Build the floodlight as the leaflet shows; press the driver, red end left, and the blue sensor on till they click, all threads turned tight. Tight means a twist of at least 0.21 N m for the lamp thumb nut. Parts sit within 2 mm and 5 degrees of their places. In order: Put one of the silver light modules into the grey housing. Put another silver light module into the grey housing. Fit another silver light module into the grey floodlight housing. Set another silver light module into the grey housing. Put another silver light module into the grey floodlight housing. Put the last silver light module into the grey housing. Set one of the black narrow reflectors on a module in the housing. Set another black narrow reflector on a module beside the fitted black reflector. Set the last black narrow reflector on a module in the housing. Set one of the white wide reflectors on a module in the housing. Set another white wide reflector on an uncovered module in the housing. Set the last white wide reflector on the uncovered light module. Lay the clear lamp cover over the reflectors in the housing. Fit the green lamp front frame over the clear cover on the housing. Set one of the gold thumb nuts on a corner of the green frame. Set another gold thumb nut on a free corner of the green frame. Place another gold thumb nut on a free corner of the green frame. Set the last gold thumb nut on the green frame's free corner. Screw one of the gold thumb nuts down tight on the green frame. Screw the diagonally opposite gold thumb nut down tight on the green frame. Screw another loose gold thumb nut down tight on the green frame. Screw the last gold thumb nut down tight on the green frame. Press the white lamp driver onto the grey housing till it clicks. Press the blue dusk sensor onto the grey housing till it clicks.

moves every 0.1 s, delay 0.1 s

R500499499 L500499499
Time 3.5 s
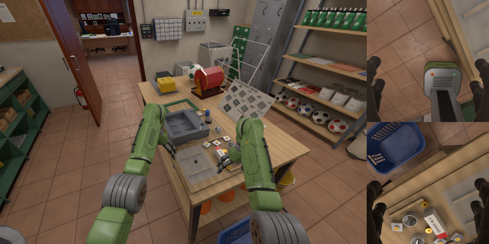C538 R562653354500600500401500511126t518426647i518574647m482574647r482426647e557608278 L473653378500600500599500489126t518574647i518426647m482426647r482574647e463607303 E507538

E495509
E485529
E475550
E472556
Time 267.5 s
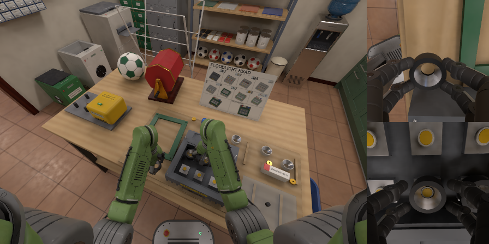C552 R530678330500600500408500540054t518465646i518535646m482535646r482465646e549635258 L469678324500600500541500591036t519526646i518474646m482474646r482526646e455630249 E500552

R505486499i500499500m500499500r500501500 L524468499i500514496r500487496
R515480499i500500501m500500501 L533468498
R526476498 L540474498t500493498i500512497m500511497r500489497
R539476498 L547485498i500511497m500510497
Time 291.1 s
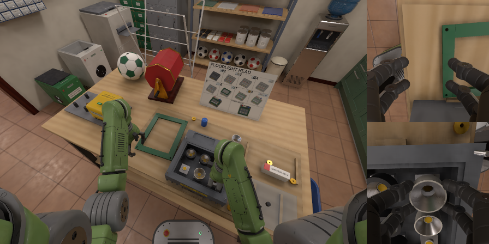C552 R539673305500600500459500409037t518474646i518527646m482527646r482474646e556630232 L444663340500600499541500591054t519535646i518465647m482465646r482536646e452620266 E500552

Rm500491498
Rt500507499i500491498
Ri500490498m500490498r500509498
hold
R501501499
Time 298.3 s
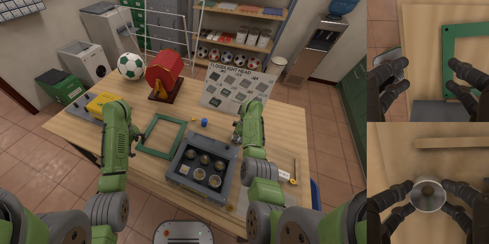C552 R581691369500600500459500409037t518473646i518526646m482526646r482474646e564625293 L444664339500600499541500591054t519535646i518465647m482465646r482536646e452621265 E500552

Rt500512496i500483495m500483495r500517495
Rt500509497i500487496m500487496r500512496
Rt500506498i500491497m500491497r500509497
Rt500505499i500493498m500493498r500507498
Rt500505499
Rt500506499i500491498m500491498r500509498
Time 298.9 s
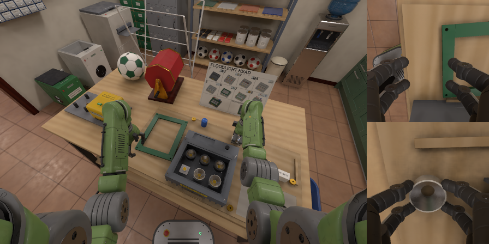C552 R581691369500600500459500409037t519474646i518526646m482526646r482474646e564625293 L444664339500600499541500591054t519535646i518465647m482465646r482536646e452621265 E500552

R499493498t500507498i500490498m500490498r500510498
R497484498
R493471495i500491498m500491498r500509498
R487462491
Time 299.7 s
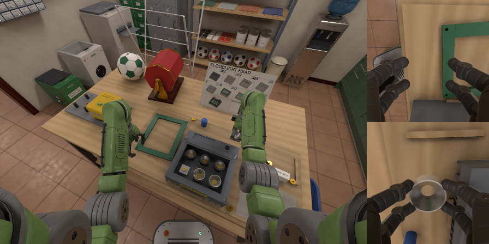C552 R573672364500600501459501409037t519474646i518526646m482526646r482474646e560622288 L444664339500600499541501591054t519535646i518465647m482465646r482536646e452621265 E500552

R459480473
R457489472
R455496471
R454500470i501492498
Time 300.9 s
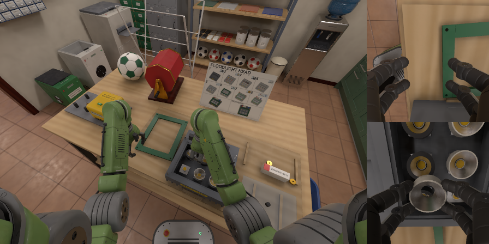C552 R521664331501600501459501409037t518474646i518526646m482526646r482474646e546626261 L444664339500600499541500591054t519535646i518465647m482465646r482536646e452621265 E500552

R469515479i501489497m501489497r501511497
R479520486
R490519492
R497515496
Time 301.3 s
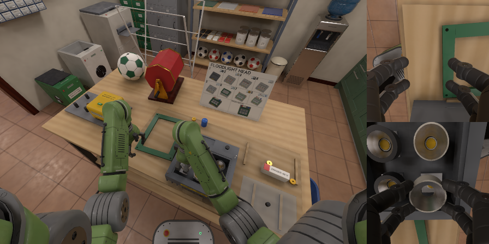C552 R506670321501600500459501409036t518474646i518526646m482526646r482474646e544631259 L445664339500600499541500591054t519535646i518465647m482465646r482536646e452621266 E500552

R500508499
hold
hold
hold
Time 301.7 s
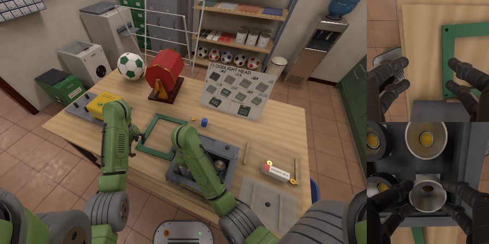C552 R505674320500600500459500409036t518474646i518526646m482526646r482474646e544634258 L444664339500600499541500591054t519535646i518465647m482465646r482536646e452621265 E500552

R501502498i501490497m501490497r501510497
R502504498
R502506499
R501507499i501489497m501489497r501511497
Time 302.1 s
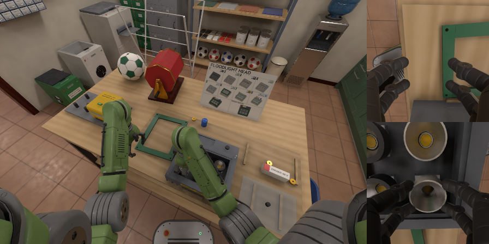C552 R505675320500600500459500409036t518474646i518526646m482526646r482474646e545634258 L444664339500600499541500591054t519535646i518465647m482465646r482536646e452621265 E500552

R500507499
R500505499i501488497m501489497r501511497
R501503499i501488497m501489497r501511497
Ri501489497m501489497r501511497
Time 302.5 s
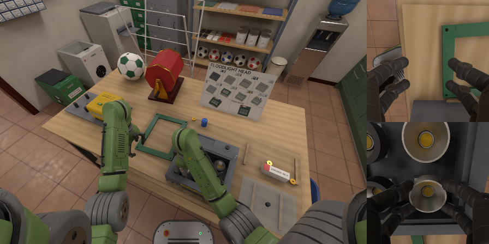C552 R505678320500600500459500409036t518474646i518526646m482526646r482474646e545636257 L444664339500600499541500591054t519535646i518465647m482465646r482536646e452621265 E500552

Ri501489497m501489497r501511497
hold
Rt500506498i501491498m501491498r501508498
Rt500502500i500497500m500497500r500503500
Rt500499500i500501500m500501500r500499500
Rt500499500i500501500m500501500r500499500
Rt500498500i500502500m500502500r500498500
Rt500498500i500502500m500502500r500498500
Rt500497500i500503500m500503500r500498500
Rt500498500i500502500m500502500
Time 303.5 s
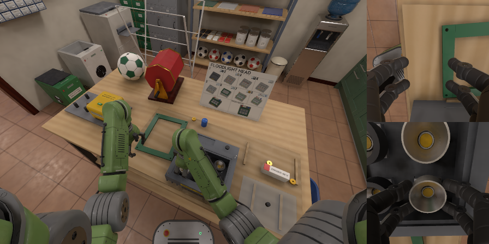C552 R505678320500600500459500409042t519471646i518528646m482528646r482471646e545636257 L444664339500600499541500591054t519535646i518465647m482465646r482536646e452621266 E500552

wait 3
Rm500502500
Rt500498500i500504500m500504500r500498500
R500499499t500496500i500507500m500507500r500495500
R500498499i500508500m500508500
R500497498i500508500m500508500
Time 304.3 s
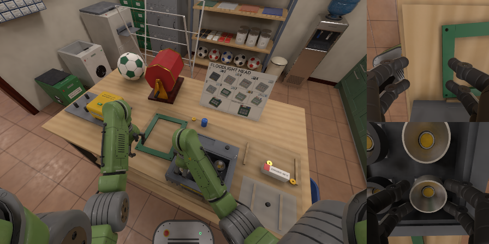C552 R505678320500600500459500409048t519467646i518531646m482531646r482468646e545636257 L444664339500600499541500591054t519535646i518465647m482465646r482536646e452621265 E500552

R500495498i500507500m500507500
R501491498
R504486498
R513482499i500500501m500500501
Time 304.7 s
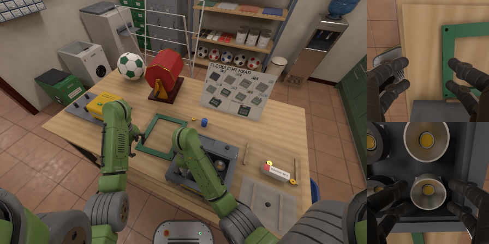C552 R505676320500600500459500409057t519465646i518538646m482538646r482466646e545635257 L444664339500600499541500591054t519535646i518465647m482465646r482536646e452621265 E500552

R524480501i500497500m500497500
R537484503i500496500m500496500
R547489503i500497500m500497500
R553493503
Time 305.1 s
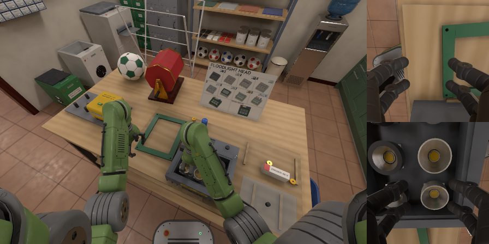C552 R514669321500600500460500409056t519465646i518537646m482537646r482465646e548630255 L445664339500600499541500591054t519535646i518465647m482465646r482536646e452621266 E500552

R554494504
R554495506
R552495509
R551496514
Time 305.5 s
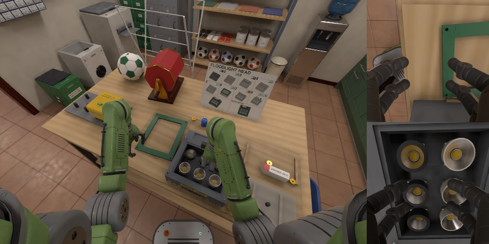C552 R536666323499600500459500409054t519465646i518535646m482535646r482465646e551628251 L444664340500600499541500591054t519535646i518465647m482465646r482536646e452621266 E500552

R550496517
R551497513
R551499506
R549500497
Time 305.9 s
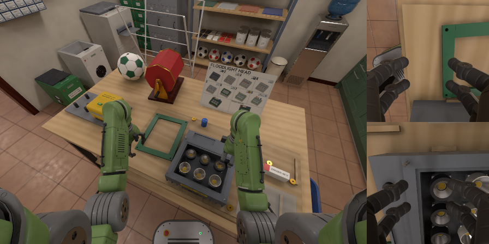C552 R557664329499600500459499409054t519465646i518535646m482535646r482465646e554625255 L444664339500600499541500591054t519535646i518465647m482465646r482536646e452621265 E500552

R545501490
R534501489
R522501492
R510500496
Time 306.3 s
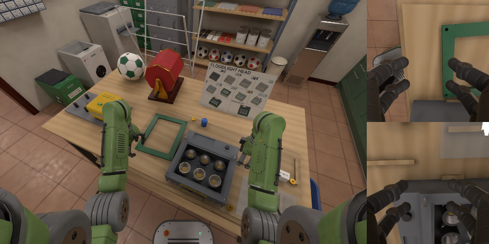C552 R574665327499600500459500409054t519465646i518535646m482535646r482465646e556624255 L444664339500600499541500591054t519535646i518465647m482465646r482536646e452621265 E500552

R503500498
hold
hold
B500500499
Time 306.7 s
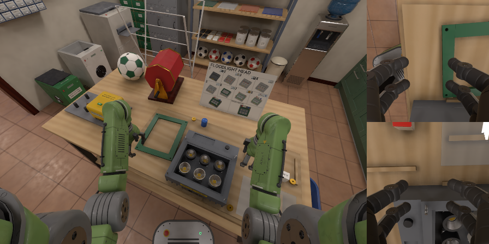C552 R578665326500600500460500409054t519465646i518535646m482535646r482465646e556624255 L444664339500600499541500591054t519535646i518465647m482465646r482536646e452621265 E500552

B499502492
B497505477
B496509460
B495513447
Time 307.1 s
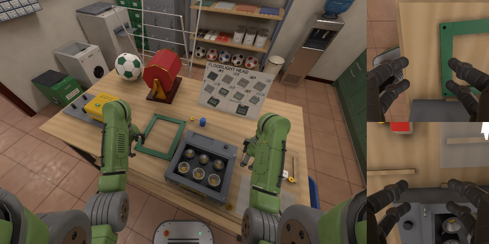C552 R578665326500600500459500409054t519465646i518535646m482535646r482465646e556624254 L444664339500600499541501591054t519535646i518465647m482465646r482536646e451621265 E500552

Re500491500 B494516436
Re500493499 B493517430
B492517428
B493516432
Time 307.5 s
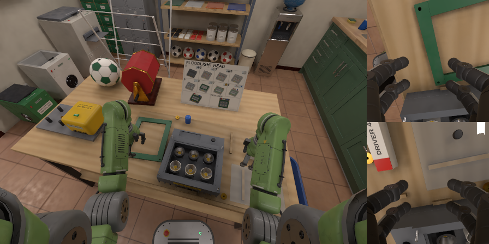C552 R578665326500600500459500409054t519465646i518535646m482535646r482465646e556623255 L444664339500600499541501591054t519535646i518465647m482465646r482536646e452621265 E500552

B494514438
B495512450
B496508464
B498505481
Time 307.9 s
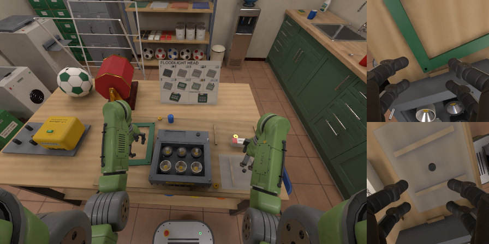C552 R578666326500600500459500409054t519465646i518535646m482535646r482465646e556623254 L444664340500600500541500591054t519535646i518465647m482465646r482536646e452621267 E500552

hold
hold
hold
hold
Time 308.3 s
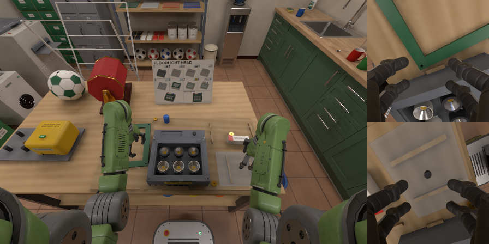C552 R578666326500600500459500409054t519465646i518535646m482535646r482465646e556623255 L444664340500600499541500591054t519535646i518465647m482465646r482536646e452621266 E500552

hold
hold
R499502499500498500500t500506500i500494500m500494500r500506500
R498505500500495500500t500511500i500488500m500488500r500511500
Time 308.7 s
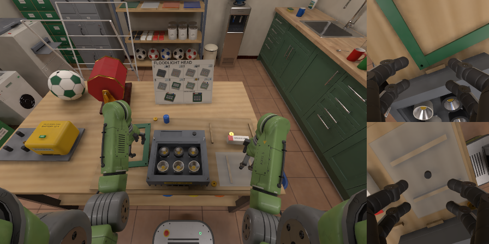C552 R578666326500600500459500409054t519465646i518535646m482535646r482465646e556623254 L444664339500600500541500591054t519535646i518465647m482465646r482536646e452621265 E500552

R497510500500491500500t500511500i500488500m500488500r500512500
R495514500500487500500t500504499i500494499m500494499r500506499
R494517499500484500500t500514496i500480494m500480494r500520494
R494517499501483500500t500500501i500499500m500499500r500500501
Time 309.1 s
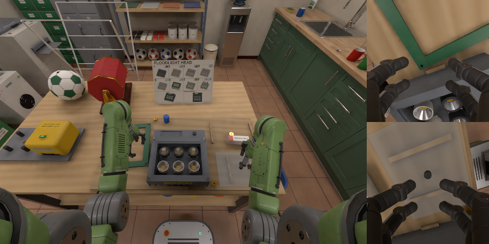C552 R576670326500600499471500404032t519476646i518524646m482524646r482476646e556624254 L444664339500600499541500591054t519535646i518465647m482465646r482536646e452621265 E500552

R494517498501483500500t500508498i500488497m500488497r500511497
R494516498500485500500t500495502i500507503m500507503r500493503
R495512498500489500500
R497507498501493500500
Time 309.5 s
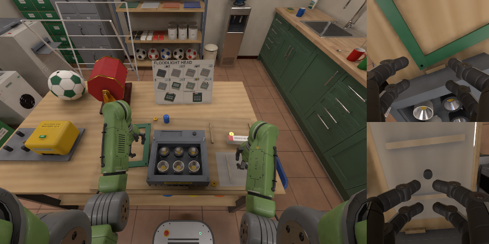C552 R574677326500600500494500400016t519483645i518514644m482514644r482485644e555627252 L444664339500600500541500591054t519535646i518465647m482465646r482536646e452621265 E500552

R499503499
R500501499500499500500
hold
hold
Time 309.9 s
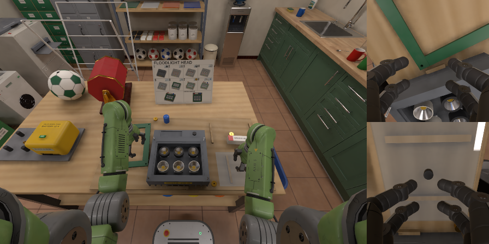C552 R573679326500600500501500400028t519478647i518521647m482522647r482479647e555628252 L444664339500600499541500591054t519535646i518465647m482465646r482536646e452621265 E500552

R500505498
R501512498500501500500
R501517498
R501519499
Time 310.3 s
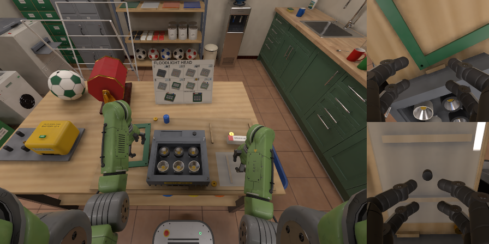C552 R573682325500600500501500400028t519478647i518522647m482522647r482479647e555629251 L444664339500600499541500591054t519535646i518465647m482465646r482536646e452621266 E500552

R501518499
R500516499e500511499
R500509499
hold
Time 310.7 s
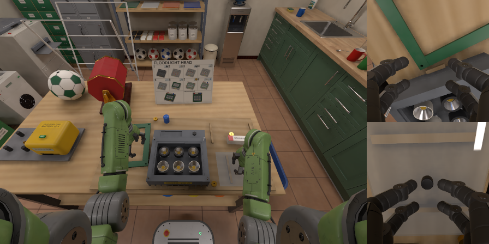C552 R574689325500600500500500400028t519478647i518522647m482522647r482478647e554632251 L444664339500600500541500591054t519535646i518465647m482465646r482536646e452621266 E500552

R500500499
Rt500503500i500497500m500497500r500503500
Rt500508500i500491500m500491500r500508500
Rt500504500i500497500m500497500r500503500
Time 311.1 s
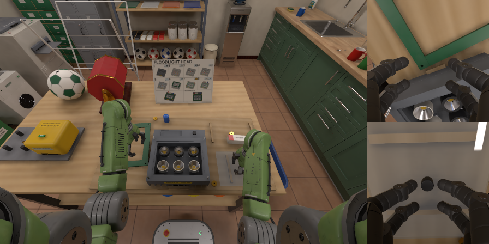C552 R574689325500600500500500400027t519479647i518521647m482521647r482479647e555632251 L444663339500600499541500591054t519535646i518465647m482465646r482536646e452620266 E500552

Rt500509497i500487495m500487495r500513495
Rt500519491i500473486m500473486r500528486
Rt500528484i500461476m500462476r500538476
Rt500528484i500461475m500470480r500530480
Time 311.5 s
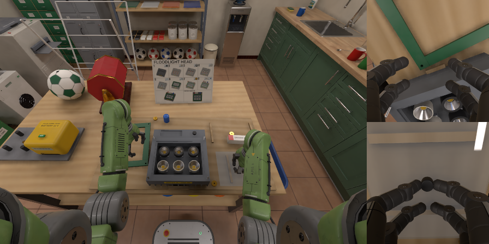C552 R574689325500600500500500400012t519486646i518514645m482506642r482494642e554632251 L444663339500600499541500591054t519535646i518465647m482465646r482536646e452620266 E500552

Rt500528484
Rt500523489i500468482m500477487r500522487
Rt500516493i500476489m500485493r500514493
Rt500512496i500482493m500491497r500509497
Rt500512495
Ri500481492
hold
R500498499
R499492499
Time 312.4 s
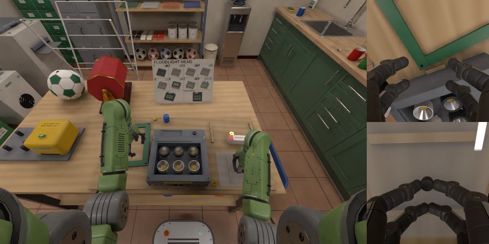C552 R574689325500600500500500400012t519486646i518514646m482506643r482494643e554632251 L444663339500600499541500591054t519535646i518465647m482465646r482536646e452620266 E500552

R498483500t500512495i500482493r500509496
R493470503t500515493i500478490m500487493r500513493
R488459505t500513494i500480491m500489494r500511494
R481454506t500516492i500477488m500486492r500514492
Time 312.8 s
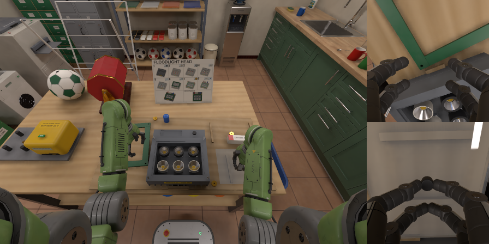C552 R572680326500600500500500400012t519486646i518513646m482506643r482495643e554630251 L444663339500600499541501591054t519535646i518465647m482465646r482536646e452620265 E500552

R476454507t500519491i500474486m500483490r500517490
R470459507t500521489i500470483m500479488r500521488
R465465505t500524487i500467480m500476485r500524485
R459477500t500526486i500464477m500473482r500527482
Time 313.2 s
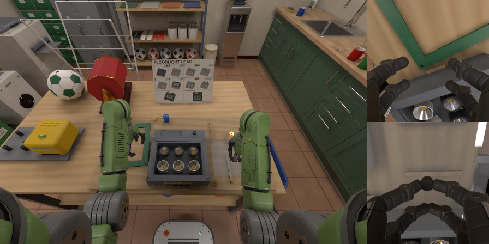C552 R561663329500600500500500400011t519486646i518513646m482505642r482495642e554622255 L444663339500600499541501591054t519535646i518465647m482465646r482536646e452620266 E500552

R453487496
R449495495i500463477
R448497497
R447499500
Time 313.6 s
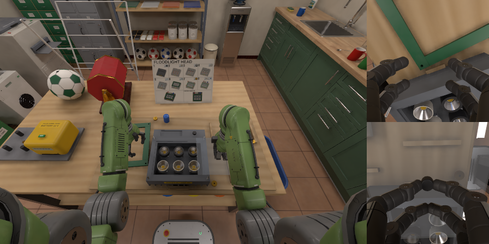C552 R544658328501600500500500400011t519486646i518513646m482505642r482495642e552619255 L444663339500600499541500591054t519535646i518465647m482465646r482536646e452620266 E500552

R447499503
R447499504
R447499504
R447499503e482496517 Le500501501
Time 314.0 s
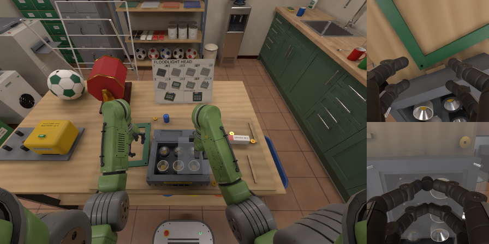C552 R519658330501600500500500400011t519486646i518513646m482505642r482495642e547620261 L444663339500600499541500591054t519535646i518465647m482465646r482536646e452620265 E500552

R448499503e480493517
R452501503e480495516
R459505502e482499514
R472507501
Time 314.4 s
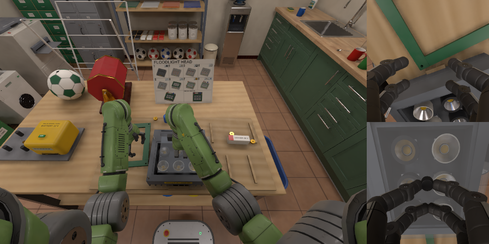C552 R499659331501600499500499400011t519486646i518513646m482505642r482495642e539618268 L445663339500600500541500591054t519535646i518465647m482465646r482536646e452621265 E500552

R486506501
R495504500
hold
hold
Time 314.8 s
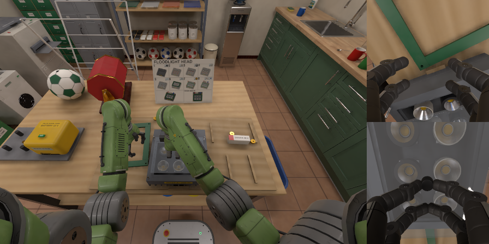C552 R492662331500600500500500400011t519486646i518513646m482505642r482495642e535619270 L445663339500600499541500591054t519535646i518465647m482465646r482536646e452621265 E500552

hold
hold
hold
R502505498499500499500
R502512498497500498500
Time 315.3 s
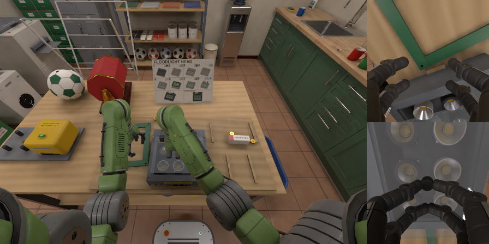C552 R492662331500600500500500400011t519486646i518513646m482505642r482495642e535619270 L445663339500600499541500591054t519535646i518465647m482465646r482536646e452621265 E500552

R503516497497500498500
R502515497497500498500
R501511498
R500507500
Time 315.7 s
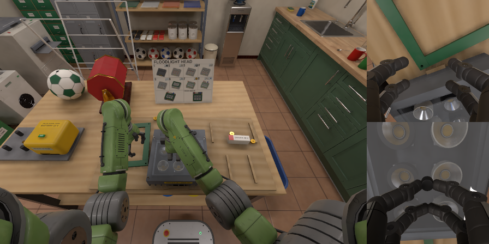C552 R493668331503600495500495400011t519486646i518513646m482505642r482495642e535621271 L445663339500600499541500591054t519535646i518465647m482465646r482536646e452621265 E500552

R499503501
R498500502
R498499502
R499501501501500501500
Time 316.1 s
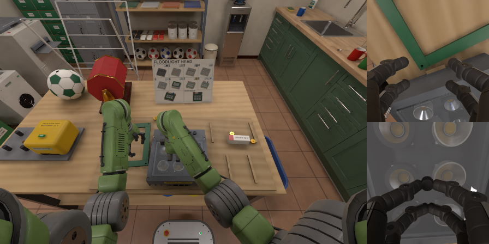C552 R493670331503600495500495400011t519486646i518513646m482505642r482495642e534622272 L445663339500600499541500591054t519535646i518465647m482465646r482536646e452621265 E500552

R500502500502500502500
R501502499503500502500t500524487i500464477m500474483r500526483
R501502499503500502500
R502501498
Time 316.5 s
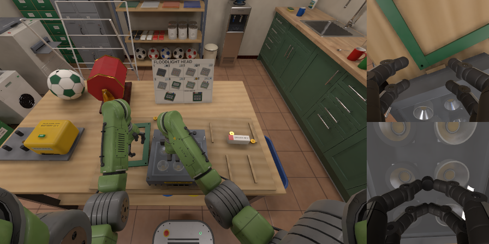C552 R492671332501600497500497400011t519487645i518513646m482505642r482495642e534624272 L444663339500600500541500591054t519535646i518465647m482465646r482536646e452621266 E500552

hold
R501499499
hold
hold
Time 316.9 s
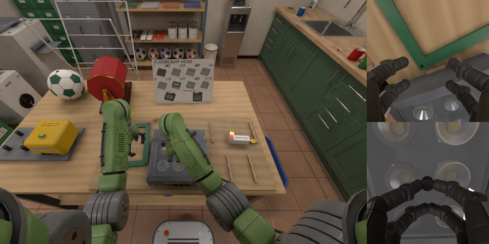C552 R493672332500600498500498400011t519487645i518513646m482505642r482495642e536625270 L445663339500600499541500591054t519535646i518465647m482465646r482536646e452621265 E500552

R501500499t500513495i500480491m500486493r500514493
Rt500501500i500499500m500499500r500501500
Rt500499500i500501500m500501500r500499500
Rt500499500i500501500m500501500r500499500
Rt500499499i500501499m500501499r500499499
Rt500498499i500502499m500502499r500498499
Rt500490500i500508500m500512502r500488502
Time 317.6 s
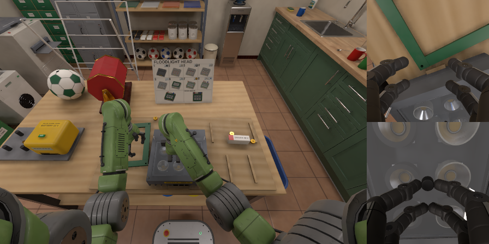C552 R493672332500600499500499400016t519484646i518516646m482508643r482493643e535625270 L445663339500600499541500591054t519535646i518465647m482465646r482536646e452621266 E500552

Ri500509501m500514503r500486503
Rt500492501i500506501m500512503r500487503
Rt500495501m500507502
Rm500504501r500496501
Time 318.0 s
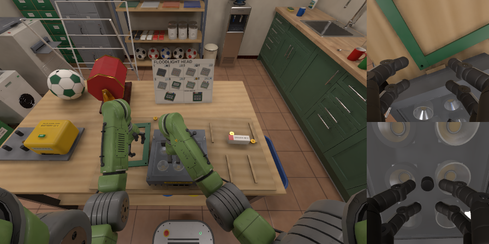C552 R493672332500600499500499400031t519476646i518523646m482519645r482482645e535625270 L444663339500600499541500591054t519535646i518465647m482465646r482536646e452621266 E500552

hold
R500500499
Rt500499500i500499500m500499500r500500501
Rt500504499i500494498m500494498r500505499
Rt500508498i500489497m500489497r500510497
R501499499t500509498i500489497m500490497r500511497
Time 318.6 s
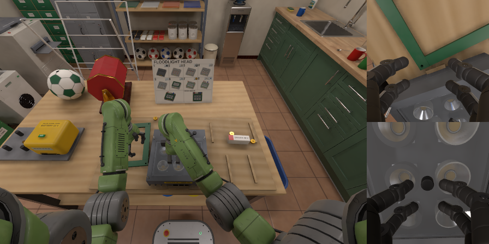C552 R492672332500600499500499400033t519474646i518522646m482522646r482478646e535625270 L444663339500600499541500591054t519535646i518465647m482465646r482536646e452621266 E500552

Rt500499502i500506502m500506502r500494502
R501495499t500495502r500490503
R501492499i500510502
R501488499i500504500
